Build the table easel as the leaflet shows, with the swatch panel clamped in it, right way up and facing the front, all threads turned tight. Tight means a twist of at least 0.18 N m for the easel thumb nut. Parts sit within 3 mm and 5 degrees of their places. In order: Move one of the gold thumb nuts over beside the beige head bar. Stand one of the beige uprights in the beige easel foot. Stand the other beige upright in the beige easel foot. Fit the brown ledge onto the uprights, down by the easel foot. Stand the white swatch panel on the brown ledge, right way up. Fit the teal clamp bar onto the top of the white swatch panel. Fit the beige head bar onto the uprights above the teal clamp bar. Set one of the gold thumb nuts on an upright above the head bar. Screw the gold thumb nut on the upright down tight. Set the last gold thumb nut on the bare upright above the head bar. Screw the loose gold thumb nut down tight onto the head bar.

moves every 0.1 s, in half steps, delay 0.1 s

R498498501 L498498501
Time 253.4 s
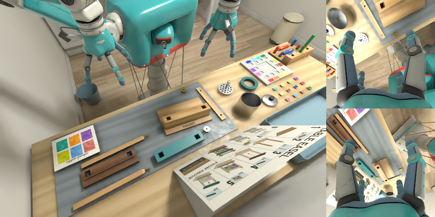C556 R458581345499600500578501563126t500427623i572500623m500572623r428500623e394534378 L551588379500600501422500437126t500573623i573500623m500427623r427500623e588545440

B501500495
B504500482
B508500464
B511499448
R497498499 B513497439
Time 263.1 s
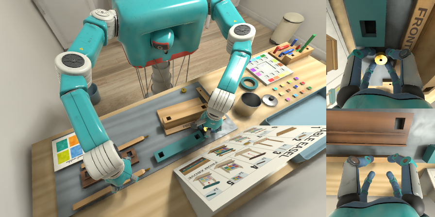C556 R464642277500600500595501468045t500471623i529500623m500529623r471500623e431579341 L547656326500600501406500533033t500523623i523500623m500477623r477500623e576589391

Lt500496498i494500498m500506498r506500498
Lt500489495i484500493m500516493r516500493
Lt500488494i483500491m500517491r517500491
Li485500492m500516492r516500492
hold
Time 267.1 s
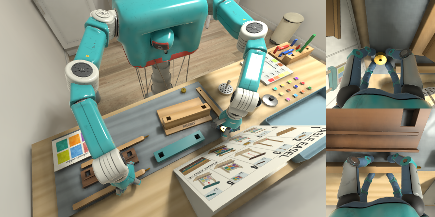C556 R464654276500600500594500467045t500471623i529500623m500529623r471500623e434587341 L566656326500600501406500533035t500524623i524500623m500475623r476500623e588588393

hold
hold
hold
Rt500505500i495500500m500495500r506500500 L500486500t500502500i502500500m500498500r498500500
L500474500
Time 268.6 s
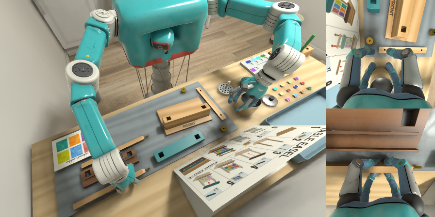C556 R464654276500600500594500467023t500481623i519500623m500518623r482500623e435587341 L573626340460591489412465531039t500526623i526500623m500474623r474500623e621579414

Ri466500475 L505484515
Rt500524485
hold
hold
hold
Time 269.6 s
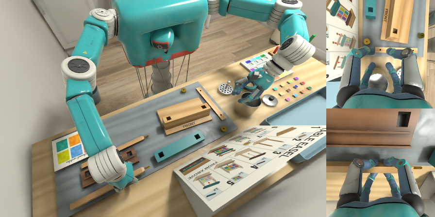C556 R465646276502600501595499468022t500482622i519500623m500517623r483500623e434583341 L575621344451586487416457531039t500526623i526500623m500474623r474500623e626579419

R532406535509480473500
R538402546511476466500
R544402550512472462500
R549402552513472459500
R550406554515472458500
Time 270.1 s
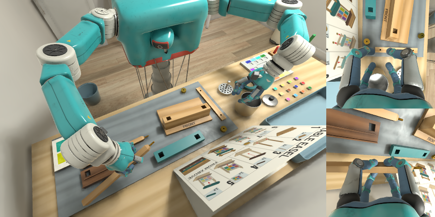C556 R475621287528595513596474487022t500482622i519500623m500517623r483500623e424572343 L575621344451586487416457531039t500526623i526500623m500474623r474500623e626579419

R552410556517472458500
R553412557517474458500
R559418562518478455500
R560424565520480455500
R563430569522484454500
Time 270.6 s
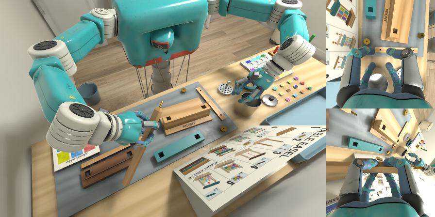C556 R490598304557574536579439502022t500482622i519500623m500517623r483500623e421570344 L575621344451586487416457531039t500526623i526500623m500474623r474500623e626579419

R568436571524488455500
R569442573525492457500
R572446576525498459500
R574454580527504463500
R575464583528508466500
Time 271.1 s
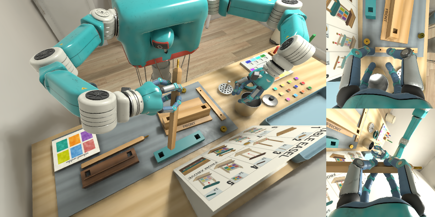C556 R509581324576537554549414490022t500482622i519500623m500517623r483500623e418576343 L575621344451586487416457531039t500526623i526500623m500474623r474500623e626579419

R578478585528514473500
R580490586529520479500
R579506588529526485500
R576522587528528490500
R571536578526526495500
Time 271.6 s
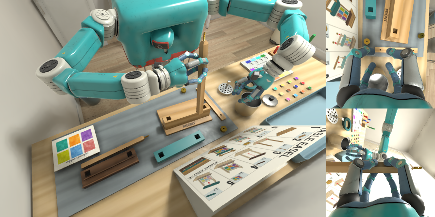C556 R529578345588508547528412462022t500482622i519500623m500517623r483500623e415586344 L575621344451586487416457531039t500526623i526500623m500474623r474500623e626579419

R561544563520522497500i466499475m500467474r534499474
R536538536512514498500i466499475r534499475
R513528512
R501514502500502500500
hold
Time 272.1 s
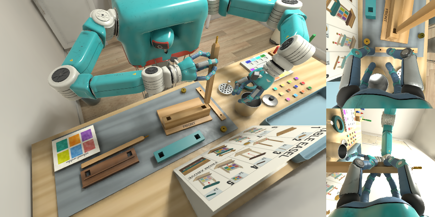C556 R541588357594499533518419445022t500482622i519500622m500517623r483500623e419594343 L575621344451586487416457531039t500526623i526500623m500474623r474500623e626579419

R498498501
Ri466499475r534499475
Rt500523486i466499475r534499475
Ri466499475r534499475
R501500502i466499475r534499475
R498506501i466499475r534499475
R496514499499500503500i466499475r534499475
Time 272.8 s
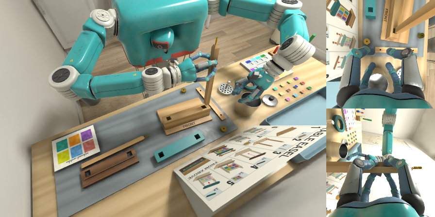C556 R541589357594499533518418445022t500482622i519500623m500517623r483500623e419594343 L575621344451586486416457531039t500526623i526500623m500474623r474500623e626579419

R495522498i466499475r534499475
R497524497499500503500i466498475r534498475
R499522498i466498475r534498475
R501526497i466498475r534498475
R501540496i466498475r534498475
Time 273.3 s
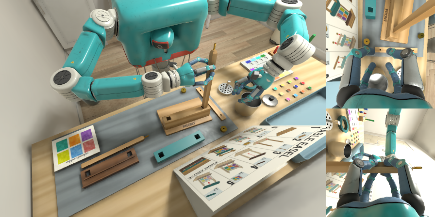C556 R541593357594500533519418446022t500482622i519500623m500517623r483500623e419597344 L575621344451586486416457532039t500526623i526500623m500474623r474500623e626579419

R501552491t500524485m500467475r534500474
R504560488
R504558488
R501550491
R501540491
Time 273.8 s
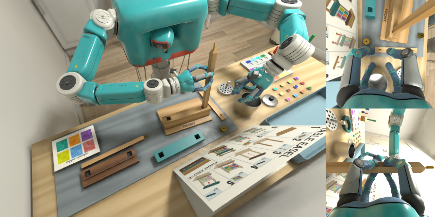C556 R541600356594499533518418446021t500483622i519500623m500517623r483500623e419603345 L575621344451586486416457532039t500526623i526500623m500474623r474500623e626579419

hold
hold
hold
R501524496
R500528494
R500532494
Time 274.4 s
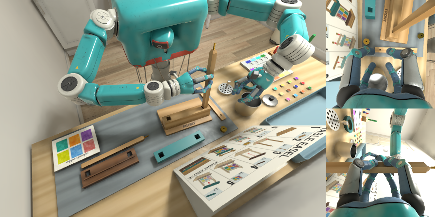C556 R541602355594499533518418446021t500483622i519500623m500517623r483500623e419605345 L575621344451586486416457532039t500526623i526500623m500474623r474500623e626579419

R502534493
R501534491
hold
hold
hold
Rt500518490i473500483m500473483r528500482
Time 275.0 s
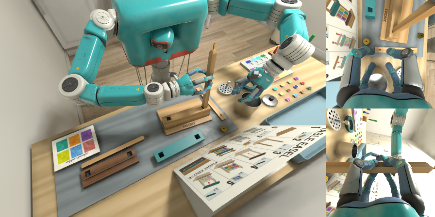C556 R541604355594499533518418446021t500483622i519500623m500517623r483500623e419606346 L575621344451586486416457532039t500526623i526500623m500474623r474500623e626579419

Rt500506497i490500495m500490495r510500495
Rt500499500i501500500m500501500r499500500
Rt500498500i502500500m500502500r498500500
R501512497t500497500i503500500m500502500r497500500
Rt500497500i504500500m500503500r497500500
Rt500487500i513500500m500513499r486500499
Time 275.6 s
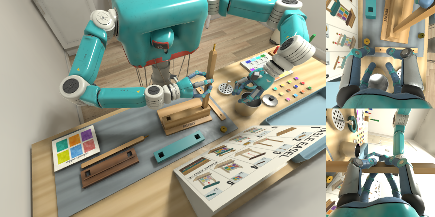C556 R542607354594501533520418445029t500479622i522500623m500521623r479500623e419607346 L575621344451586487416457531039t500526623i526500623m500474623r474500623e626579419

Rt500481500i515500500m500517499r481500499
Rt500486500i512500500m500513500r486500500
Rt500495500i506500500r493500500
hold
hold
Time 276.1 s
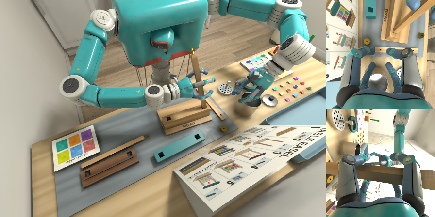C556 R542607354594501533520419445060t500463623i536500623m500536623r463500623e419607346 L575621344451586486416457531039t500526623i526500623m500474623r474500623e626579419

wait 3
R499498503
hold
hold
R487498498t500503500i496500500m500496500r504500500
R472498493t500511500i490500500m500489500r511500500
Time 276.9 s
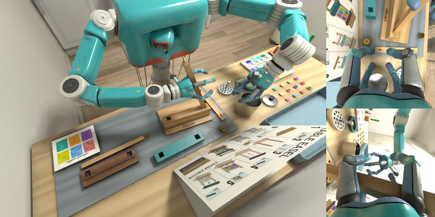C556 R541607354594501533520418446059t500464623i536500623m500536623r463500623e419607346 L575621344451586486416457531039t500526623i526500623m500474623r474500623e626579419

R454498485t500506499i490500498m500490498r510500498
R439500479498504501500t500501500i498500500m500498500r502500500
R425514470494516500500t500502500i498500500m500498500r502500500
R421532463490530502500t500511497i486500495m500486495r514500495
R423548458485542501500t500499501i498500501m500498501r502500501
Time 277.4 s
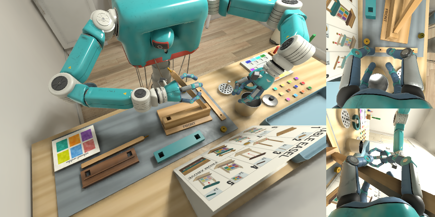C556 R528608349596502528517417446046t500470622i529500623m500529623r471500622e406607350 L575621344451586487416456531039t500526623i526500623m500474623r474500623e626579419

R426556455484550504500t500505499i491500498m500491498r509500498
R424554449482554509500t500513495i485500494m500485494r515500494
R420546450480552516500t500522491i477500488m500477488r523500488
R417536458482548526500t500513495i481500491m500485493r515500493
R410532456486546537500t500490505i497500499m500518507r485500507
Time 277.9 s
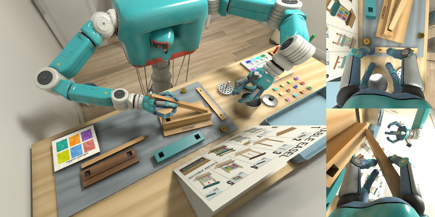C556 R509622336598508484500411455012t500484618i529500624m500510617r490500616e386610362 L575621344451586487416456531039t500526623i526500623m500474623r474500623e626579419

R407526455487542545500i487500497m500526510
R435516468491528535500i474500495m500527509
R469508486495512521500i459500494m500519504
Ri450500492
Ri444500488m500505500
